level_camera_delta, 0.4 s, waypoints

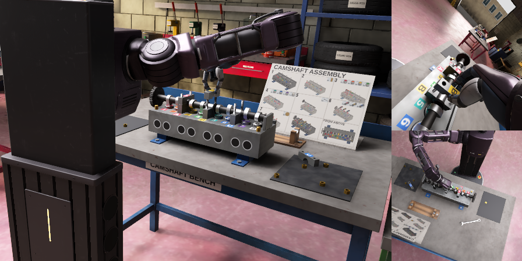R 69 247 1227, -2 100 -1, -87 -1 49, 14, tips 13 25 105, 19 52 106, 5 52 105, -8 36 47, -18 35 43. Base. Camera 445, 2 31 95, 100 -5 0

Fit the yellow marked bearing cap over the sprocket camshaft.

R500520500500500500486t501518494i499490496m500491496r500500500l501499501 B500500500
